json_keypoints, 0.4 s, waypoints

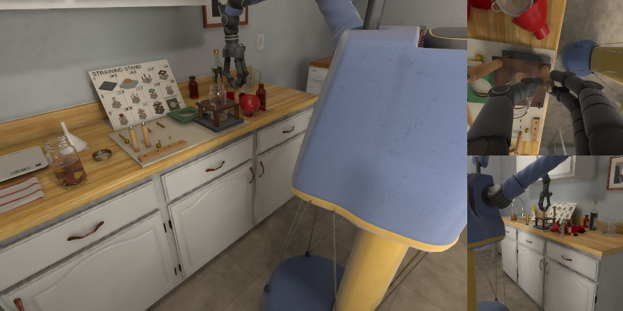R 593 -193 1120, -7 0 -100, -98 18 7, 8, tips 0 -15 176, 15 18 177, -15 13 177. Base. Camera -36 776 1426, 48 -71 -52, -84 -54 -2
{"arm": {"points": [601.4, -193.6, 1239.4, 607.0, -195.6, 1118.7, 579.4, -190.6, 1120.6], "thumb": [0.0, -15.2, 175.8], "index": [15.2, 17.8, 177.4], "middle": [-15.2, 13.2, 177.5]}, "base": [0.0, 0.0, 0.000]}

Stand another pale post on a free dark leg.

{"arm": {"points": [601.4, -193.8, 1238.9, 613.2, -196.8, 1117.8, 573.6, -189.5, 1120.5], "thumb": [0.0, -22.7, 176.1], "index": [15.2, 24.6, 177.7], "middle": [-15.2, 22.1, 177.6]}}
